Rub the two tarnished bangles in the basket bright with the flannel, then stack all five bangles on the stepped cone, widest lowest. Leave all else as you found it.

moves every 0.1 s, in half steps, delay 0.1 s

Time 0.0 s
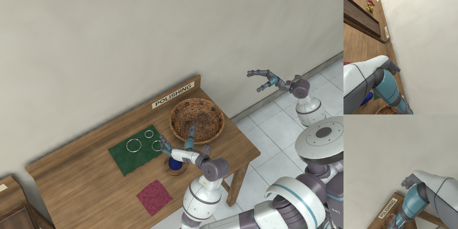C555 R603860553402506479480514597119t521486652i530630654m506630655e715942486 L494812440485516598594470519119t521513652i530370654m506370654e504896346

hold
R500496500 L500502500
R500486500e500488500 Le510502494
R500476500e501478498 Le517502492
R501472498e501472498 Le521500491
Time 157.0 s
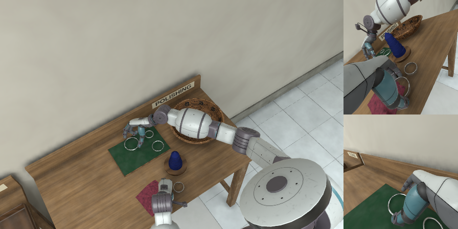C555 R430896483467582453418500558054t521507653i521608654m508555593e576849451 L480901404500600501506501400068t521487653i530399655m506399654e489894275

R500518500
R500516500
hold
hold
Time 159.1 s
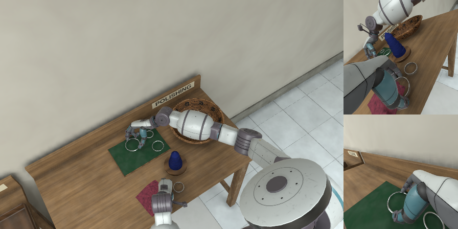C555 R433899482467582453418500558042t522516653i521600654m508555592e579851450 L480901404500600501506501400068t522487653i530399655m506399654e489894275

Rt498497498i500503499m500500501
Rt501498499
Rt499499499
Rt501499500
hold
Rt499500500
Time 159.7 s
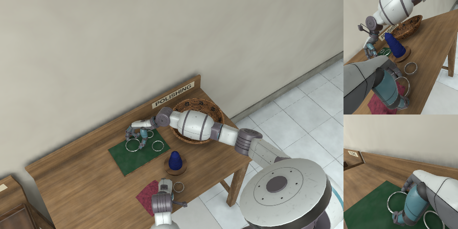C555 R433899481467582453418500558046t521513651i521603653m508555593e579851450 L480901404500600501506501400068t522487653i530399655m506399655e489894275

Rt497500500
Rt498501500
Rt500501500
R496502499
R494504498e495494503
R494506498
R498508501t499501499i500498497
R498510499t500504494i501495492
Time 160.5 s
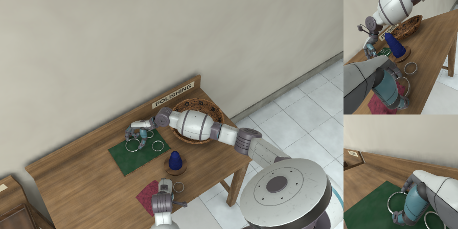C555 R432899481467582453418500558046t522513651i521603653m508555593e578850451 L480901404500600501506501400068t521487653i530399655m506399655e489893275

Rt499505493i501495492
R496510499t499504494i500499498
Rt499503497i500499500
R500504500t499505500i500494500m500500499
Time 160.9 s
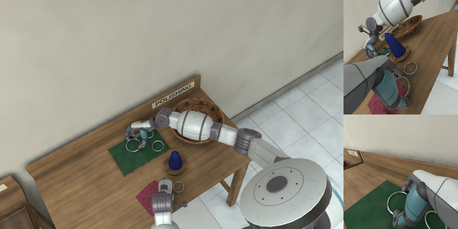C555 R432900481467582453418500558042t523516645i522601646m508555593e578851450 L480901404500600501506501400068t521487653i530399655m506399655e489893275

R500504500t499506501i501491499m500499496
hold
Rt499506500i501492499m500500496
Rt499506499m500500496
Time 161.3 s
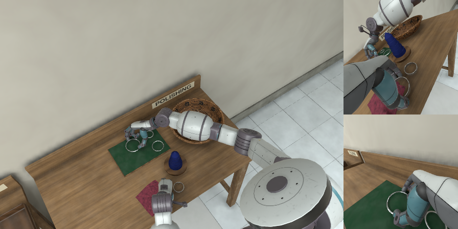C555 R432900481467582453418500558040t523516646i522599646m508554590e578851450 L480901404500600501506501400068t521487653i530399655m506399655e489893275

hold
Rm500500496
hold
R500504500m500500496 Lt500496500i500503500m500502500
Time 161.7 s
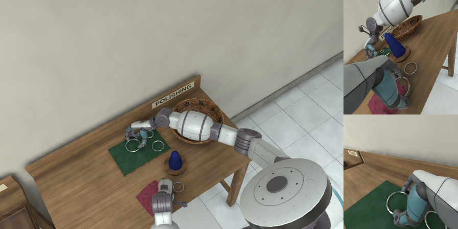C555 R432900481467582453418500558040t523516646i522599646m508554585e578851450 L480901404500600501506501400068t521487653i530399655m506399655e489893275

R500494500 L498504499t501484499i500510499m500506499
R498482499m500500496 L498502499t502471496i500518498m500510498
R498460499 L500500500t503460492i500525496m500513497
R502444499t500503499m500501498 Lt503460492m501513498
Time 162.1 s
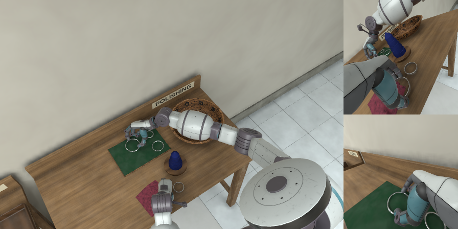C555 R432898481467582453418500558033t522521645i523593645m509554581e579850451 L480901403500600501506501400064t522485653i530402654m505401654e489894275

R520434495m500502498 Li499525495m501514497
R540434488t501498495i500503495m500500513 Lt503460491
R561438481498502501500t501498497i500505500e576492527 Lt503459491i499526495m500515497
R575442475t500499499i500502499m500499510 L500502500
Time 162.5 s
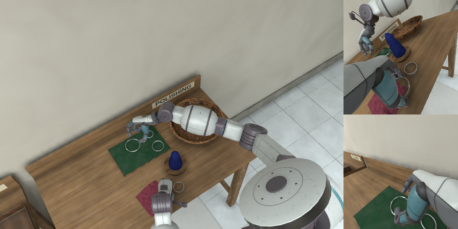C555 R437884479466582454419499558032t523522642i523593643m509554585e585848455 L480901404500600501506501400063t522484653i530402654m506401654e489893275

R584446471496500501500t500500496i500500497m500501504
R582448472t500501499i500498498m500500501
R553470481t500498499i500502499m500500502
Rt500499500i500501500m500500501
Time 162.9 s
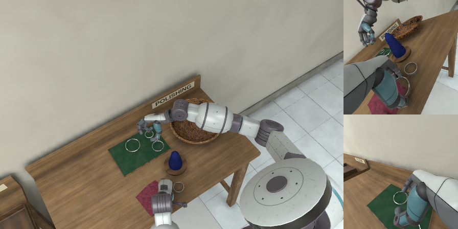C555 R455872474465581453420499559033t523521640i523595642m509554592e607846459 L480901404500600501506501400063t522484653i530402655m505401654e489893275

Rt500503499i500497499m500500499
R496504501498500499500t501501498i500500499m500501500
Rt500500499m500500501
R502500501t500499499i500501499m500500501
